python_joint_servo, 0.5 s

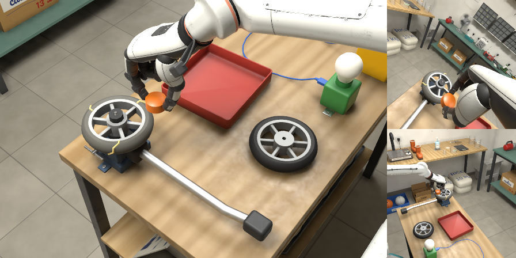R joints -7 5 99 -11 45 -13, 664 102 193, 1 1 -100, 99 14 1, 20, tips 22 39 176, 23 97 177, 9 64 89, -14 61 79, -31 59 72. Torso joints 421. Camera 171 565 878, 42 -49 -76, -77 -64 -1
arm.servo_j([-0.124, 0.080, 1.725, -0.183, 0.792, -0.227])
arm.gripper.move(0.020)
arm.move_thumb(0.022, 0.039, 0.176)
arm.move_index(0.023, 0.097, 0.177)
arm.move_middle(0.009, 0.064, 0.089)
arm.move_ring(-0.014, 0.061, 0.079)
arm.move_little(-0.031, 0.059, 0.072)
torso.move(0.421)

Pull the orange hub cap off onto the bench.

arm.servo_j([-0.137, -0.076, 2.051, -0.491, 0.661, 0.335])
arm.gripper.move(0.005)
arm.move_thumb(0.026, 0.071, 0.166)
arm.move_index(0.027, 0.064, 0.166)
arm.move_ring(-0.015, 0.061, 0.080)
